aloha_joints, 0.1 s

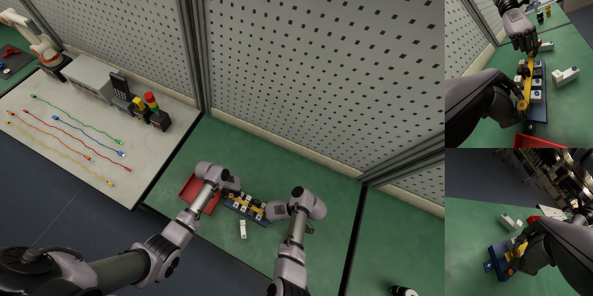R joints 18 -9 61 28 -95 -125, 414 -99 907, 9 9 -99, -57 82 3, 9, tips 15 29 124, 22 63 125, 5 43 67, -12 41 59, -27 38 54. L joints 6 -10 77 26 -73 -60, 416 89 907, -17 -7 -98, -52 85 3, 9, tips 13 -29 124, 22 -63 125, 5 -44 65, -12 -41 57, -27 -39 53. Torso joints 714. Base. Camera 215 29 1806, 39 21 -90, 47 -88 0
[0.112, -0.168, 1.337, 0.456, -1.277, -1.051, 0.09, 0.013, -0.029, 0.124, 0.022, -0.063, 0.125, 0.005, -0.044, 0.065, -0.012, -0.041, 0.057, -0.027, -0.039, 0.053, 0.317, -0.154, 1.063, 0.482, -1.651, -2.174, 0.09, 0.015, 0.029, 0.124, 0.022, 0.063, 0.125, 0.005, 0.043, 0.067, -0.012, 0.041, 0.059, -0.027, 0.038, 0.054, 0.714, 0.000, 0.000, 0.000]

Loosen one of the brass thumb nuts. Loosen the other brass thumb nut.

[0.018, -0.173, 1.423, 0.403, -1.105, -0.613, 0.00, 0.016, -0.037, 0.122, 0.021, -0.055, 0.123, 0.005, -0.044, 0.063, -0.011, -0.041, 0.057, -0.027, -0.040, 0.051, 0.468, -0.169, 0.791, 0.412, -1.744, -2.629, 0.00, 0.016, 0.038, 0.122, 0.021, 0.056, 0.123, 0.005, 0.043, 0.065, -0.011, 0.041, 0.057, -0.027, 0.038, 0.053, 0.714, 0.000, 0.000, 0.000]
